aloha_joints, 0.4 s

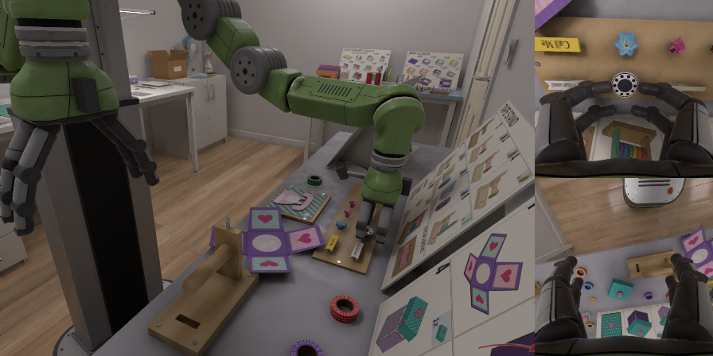R joints 6 -45 92 70 106 164 10, 398 -231 1006, 0 0 -100, 0 100 0, 126, tips 18 -74 147, 18 74 147, -18 74 147, -18 -74 147. L joints 0 34 7 48 146 107 66, 617 199 813, 0 0 -100, -18 98 0, 30, tips 18 24 130, 18 -22 130, -18 -18 130, -18 18 129. Torso joints 766. Base. Camera 770 -382 1186, -54 73 -41, 80 60 3
[0.005, 0.599, 0.114, 0.832, 2.546, 1.876, 1.150, 0.24, 0.018, 0.024, 0.130, 0.018, -0.022, 0.130, -0.018, -0.018, 0.130, -0.018, 0.018, 0.129, 0.105, -0.779, 1.614, 1.227, 1.845, 2.863, 0.170, 1.00, 0.018, -0.074, 0.147, 0.018, 0.074, 0.147, -0.018, 0.074, 0.147, -0.018, -0.074, 0.147, 0.766, 0.000, 0.000, 0.000]

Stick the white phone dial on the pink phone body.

[0.009, 0.508, 0.194, 0.930, 2.482, 1.998, 1.084, 0.11, 0.018, 0.018, 0.128, 0.018, -0.013, 0.128, -0.018, -0.012, 0.128, -0.018, 0.013, 0.128, 0.105, -0.782, 1.615, 1.229, 1.845, 2.863, 0.169, 1.00, 0.018, -0.074, 0.147, 0.018, 0.074, 0.147, -0.018, 0.074, 0.147, -0.018, -0.074, 0.147, 0.766, 0.000, 0.000, 0.000]
